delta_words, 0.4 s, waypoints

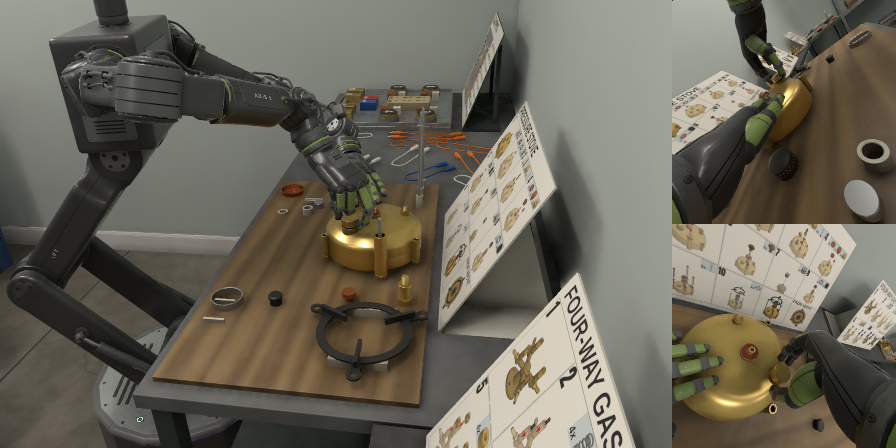R 0 494 967, 0 100 0, 77 0 -64, 40, tips 15 20 124, 24 74 125, 6 74 125, -10 40 66, -22 40 58. L 9 573 1142, 9 91 -40, -17 41 90, 30, tips 55 -104 74, 27 -143 97, 4 -154 101, -18 -144 97, -40 -123 85. Base. Camera 601, -3 46 89, 100 5 0

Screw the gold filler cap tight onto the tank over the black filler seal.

R near 2 ccw 42 close 1t499499500i500500500m500501500r500500500l500499501 L left 1 down 17 away 4 tipaway 4 tipleft 2 close 15t500500500i500502503m500529522r500502502l500500500 B500500500
